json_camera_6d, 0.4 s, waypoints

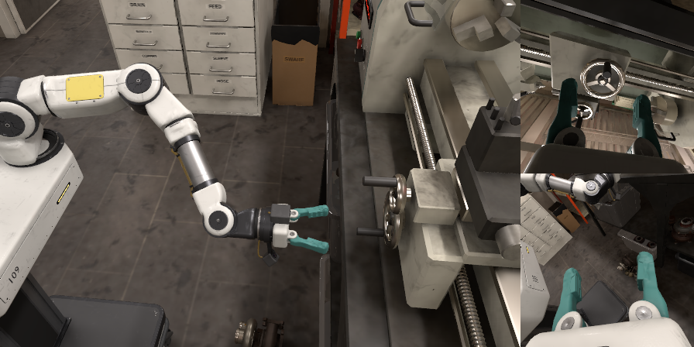R -314 291 531, 58 -24 78, 74 57 -36, 72. L 117 104 785, 99 6 -10, 11 -70 70, 72. Camera 1571, -3 -71 -70
{"right": {"position": [-0.314, 0.291, 0.531], "rotation": [0.356, -0.784, -0.508, 0.736, 0.570, -0.365], "gripper": 0.072}, "left": {"position": [0.117, 0.104, 0.785], "rotation": [0.026, 0.708, 0.706, 0.112, -0.703, 0.702], "gripper": 0.072}}

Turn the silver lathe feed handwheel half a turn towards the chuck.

{"right": {"position": [-0.313, 0.291, 0.531], "rotation": [0.356, -0.785, -0.507, 0.735, 0.570, -0.367], "gripper": 0.072}, "left": {"position": [0.081, 0.102, 0.789], "rotation": [0.030, 0.709, 0.704, 0.110, -0.703, 0.703], "gripper": 0.072}}
